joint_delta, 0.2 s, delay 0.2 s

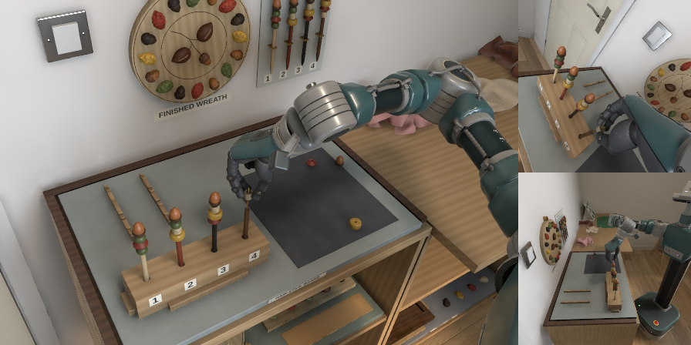R joints 96 51 -78 120 68 -89 67, 514 -116 187, 0 0 -100, 100 1 0, 7, tips 15 35 124, 24 58 126, 7 56 124, -10 43 56, -22 42 51. Torso joints 577. Base. Camera 224 427 785, 33 -66 -67, -87 -49 5

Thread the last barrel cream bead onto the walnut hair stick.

R470505486514465518514493t502505498i498496499m500499500r500500500l501499501 B500500500
